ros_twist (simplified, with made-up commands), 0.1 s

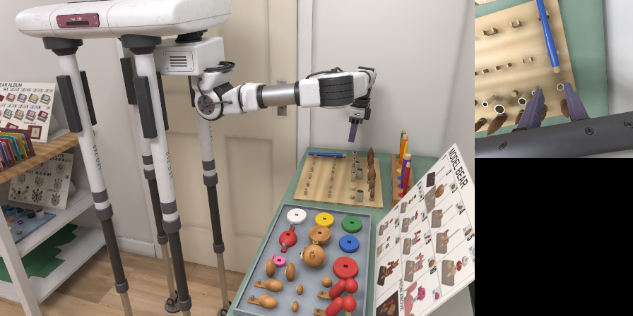R 633 323 108, -12 0 -99, -2 100 0, 33. Base. Camera 685 -1002 615, -33 85 -41, 94 33 -6

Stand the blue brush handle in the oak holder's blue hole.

twist: {linear: {x: -0.099, y: 0.003, z: -0.017}, angular: {x: 0.02, y: 0.78, z: 0.04}}
gripper: {position: 0.033}
cmd_vel: {linear: {x: 0.000, y: 0.000}, angular: {z: 0.00}}
